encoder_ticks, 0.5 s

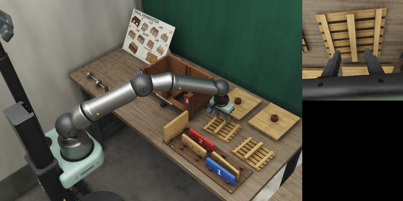R joints 30 62 -4 48 11 62 138, 679 -366 83, 18 2 -98, -9 100 0, 46. Torso joints 504. Base. Camera -274 -1039 1234, 45 60 -66, 74 -66 -9
2387,2754,1998,2597,2178,2751,3621,46,504,0,0,2048

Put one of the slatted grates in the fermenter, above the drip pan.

2384,2809,1997,2593,2186,2700,3616,46,504,0,0,2048
